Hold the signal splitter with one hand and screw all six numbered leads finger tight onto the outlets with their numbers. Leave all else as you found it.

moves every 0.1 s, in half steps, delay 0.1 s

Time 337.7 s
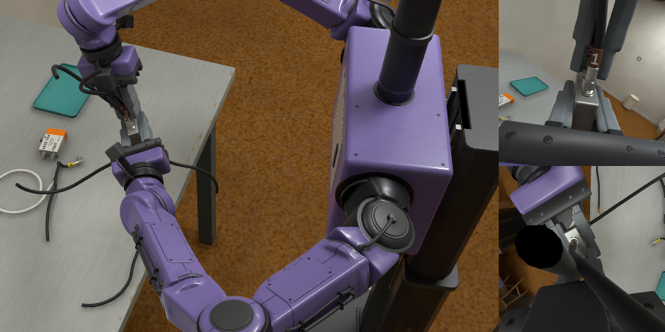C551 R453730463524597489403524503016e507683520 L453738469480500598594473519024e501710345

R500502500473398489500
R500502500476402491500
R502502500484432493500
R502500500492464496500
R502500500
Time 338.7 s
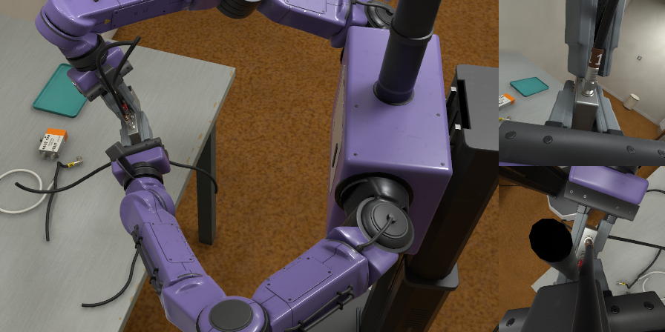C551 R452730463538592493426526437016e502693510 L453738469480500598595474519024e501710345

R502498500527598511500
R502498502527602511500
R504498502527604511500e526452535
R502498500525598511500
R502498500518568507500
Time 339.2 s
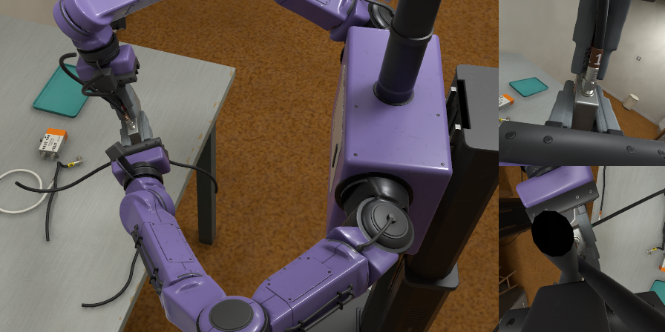C551 R452730463523597489403524507011e506685519 L454738469480499598595474519024e501710345

hold
R502500500502510500500
R500500500
hold
hold
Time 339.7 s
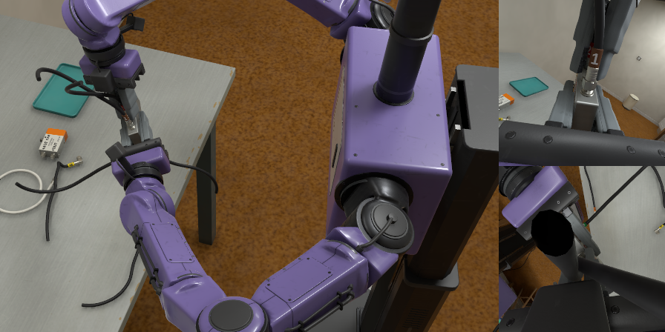C551 R452730463518598489407521529011e509681521 L453738469480500598595473519024e501710345

R502498500492464496510
R502498500484430493505
R500500500478404491500
R500502500475398489500
R500502500473396489500
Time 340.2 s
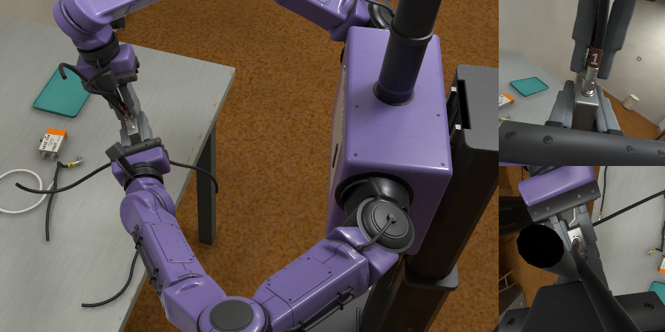C551 R452730463527596489404525488016e506685519 L453738469480500598594473519024e501710345

R502502500475402489500
R502502500484432495500
R502502500492464498500
hold
R502500500500498500500
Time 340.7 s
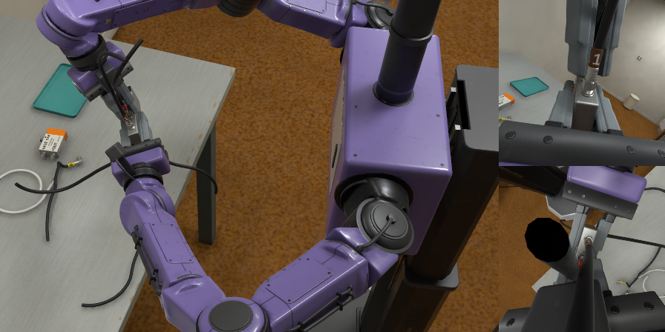C551 R452730463537593493426525437016e503693511 L453738468480500598595474519024e501710345

hold
hold
hold
R500498500510534504484e503492522
R500498500518570507500
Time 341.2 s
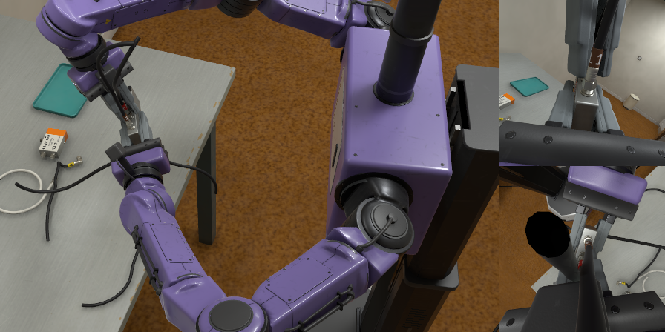C551 R452730463537593493426525438016e503693511 L453738469480500598595474519024e501710345

R502498502524596509500
R502498502526602509500
R502498502526604509500e527454531
R502498500526598509500
R502498500518568507500
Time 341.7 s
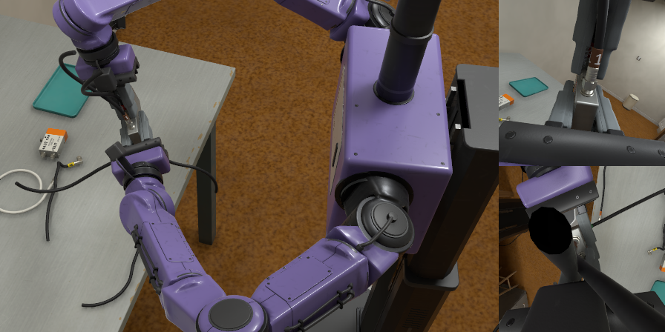C551 R452730463523596488403524507011e506685519 L453738469480499598595474519024e501710345

hold
hold
hold
hold
hold
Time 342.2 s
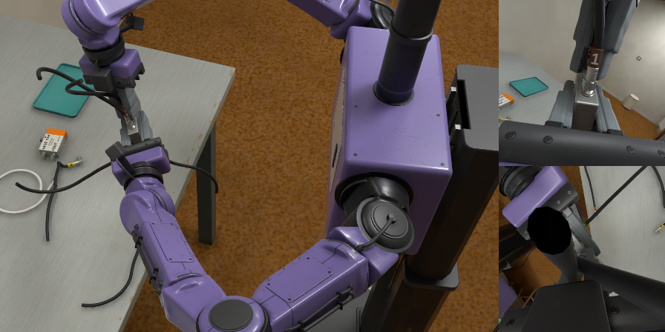C551 R452730463519598489407521529011e509681520 L453738469480500598595473519024e501710345

hold
R502498500492466496510
R502500500484430493505
R500500500477406489500
R500502500475398489500
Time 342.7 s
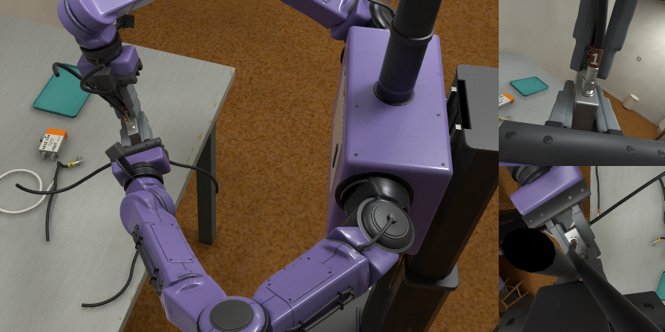C551 R453730463524597488403524504016e507683520 L453738469480500598594473519024e501710345

R500502500473396489500e472552459
R502502500476402491500
R502502500482432495500
R502502500492466496500
hold
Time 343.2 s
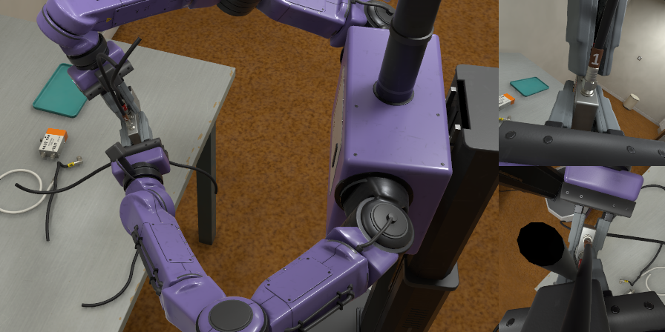C551 R452730463537593492425525438016e502693512 L453738469480500598595474519024e501710345

hold
hold
hold
R500502500510534506484
R500502500518568509500
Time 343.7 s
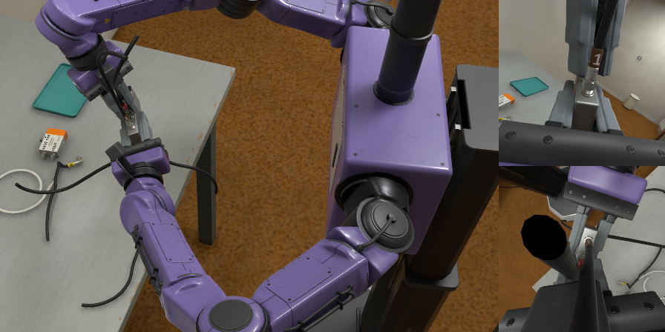C551 R452730463538592493426526438015e502693511 L453738469480500598595474519024e501710345

R502500500525594511500e518462551
R502500502527602511500
R502500502527604511500
R502500500524598509500
R502500500518568507500
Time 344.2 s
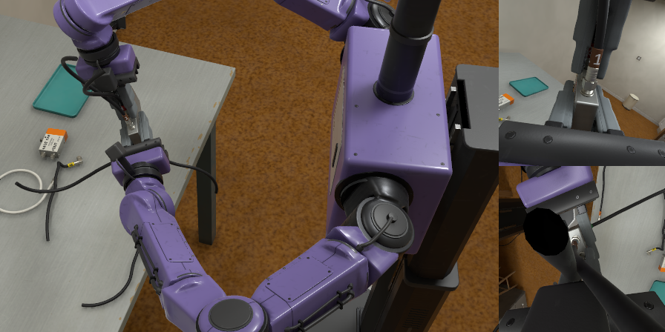C551 R452730463523597488403524506011e506686519 L453738469480500598595474519024e501710345

hold
R502500500504510500500
hold
hold
hold
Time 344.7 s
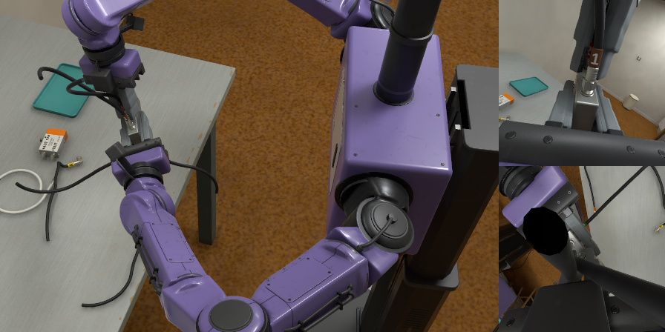C551 R452730463518598489407521529011e509681520 L453738469480500598594473519024e501710345

R502500500500494500510
R502500500492464496505
R500500502484432493500e478538495
R500502500478408491500
R500504502475398489500
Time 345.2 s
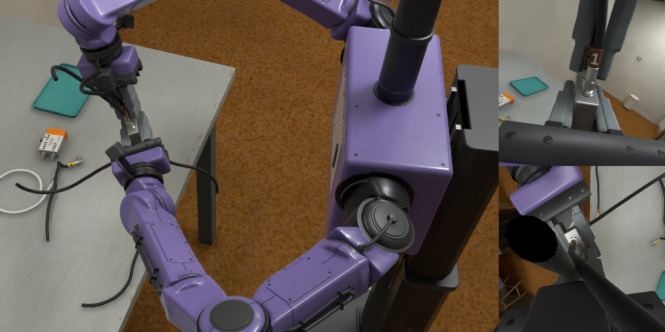C551 R452730463525596489403525496016e506686519 L453738469480500598594473519024e501710345

R500502500473396489500
R500502500476402491500
R502502498482430495500
hold
R502500500498488498500
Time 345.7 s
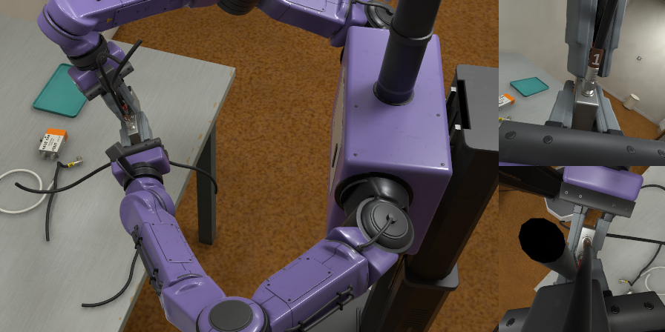C551 R452730463536593492425525439016e503692512 L453738468480500598595474519024e501710345

hold
hold
hold
R500500500
R500500500502504502484
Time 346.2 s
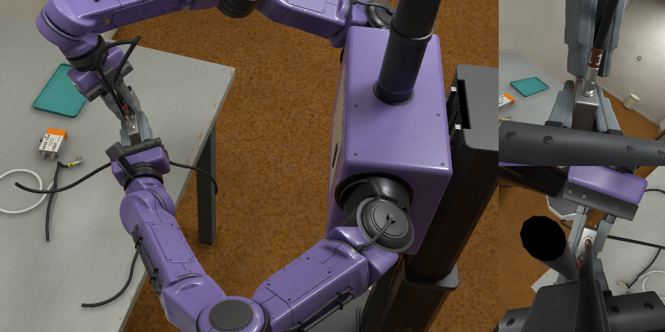C551 R452730463537592493426525437016e502693511 L453738469480500598595474519024e501710345

R502500500508532504500e503492524
R502498502516564507500
R502498502524590509500
R502498502527600511500
R502498500527604511500e527452533
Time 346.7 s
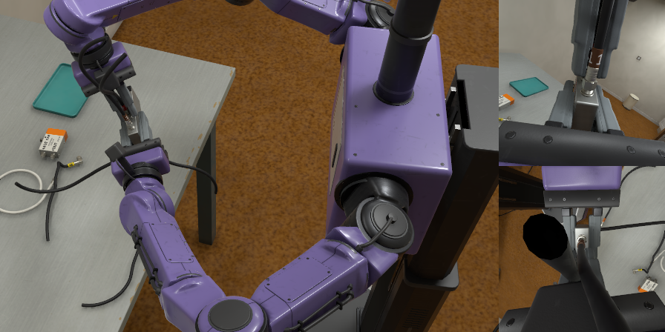C551 R452730463530595489408526472011e504690516 L453738469480499598595474519024e501710345

R502498500527600511500
R502498500518572507500
R502498500510538504500
hold
hold
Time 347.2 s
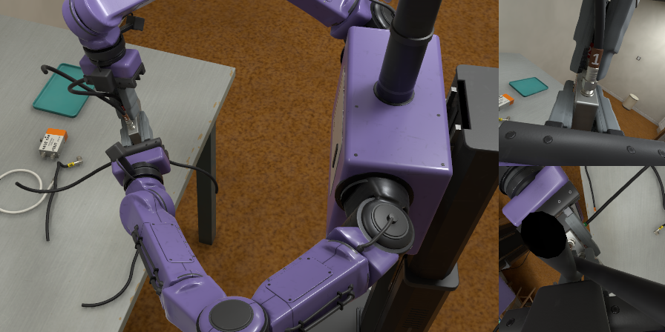C551 R453730463518598489406520529011e509681521 L454738469480499598595474519024e501710345

hold
hold
R502498500498494500510
R502498500492464496505
R502500502484432493500
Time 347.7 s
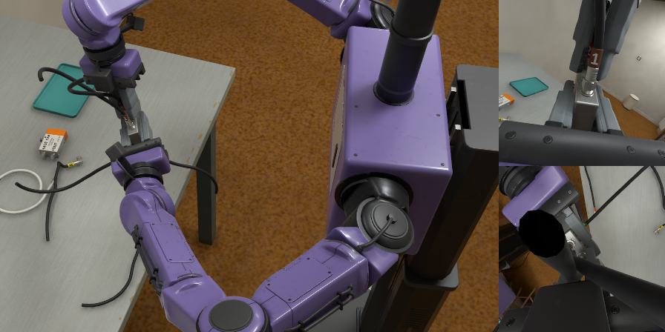C551 R453730463518598489406521527021e509681521 L453738469480500598594473519024e501710345

R500502502478408491500e467550481
R498502500475400489500
R500502498475396489500
R500502498476402491500
R502502498484430495500
